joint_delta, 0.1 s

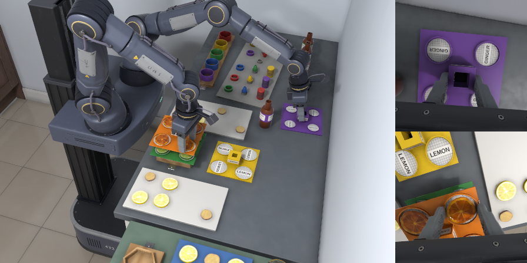R joints -21 16 -18 119 -21 49 29, 372 -215 954, 0 0 -100, -21 -98 0, 54. L joints -13 68 -14 47 -12 54 17, 709 124 876, 25 1 -97, 7 -100 1, 40. Torso joints 517. Camera 642 -1069 1876, -19 69 -70, 96 28 2

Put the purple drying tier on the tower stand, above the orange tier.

R500498500499500503499500 L500498500501500502499497
